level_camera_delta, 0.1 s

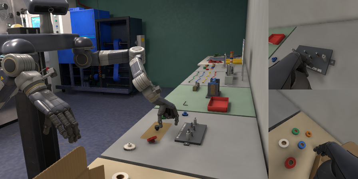R -233 272 634, 0 100 0, 92 0 -40, 96, tips 15 -12 123, 21 106 124, 4 106 125, -13 107 122, -28 104 102. L 143 407 1004, 3 98 -20, -93 -4 -38, 43, tips 15 -7 125, 15 -87 125, 7 -43 74, -10 -40 66, -21 -39 60. Base. Camera 493, -1 23 97, 100 5 0

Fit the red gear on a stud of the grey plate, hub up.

R500500500 L478506496517494508499t500500500i500500501m500500500r500500500l500500500 B500500500
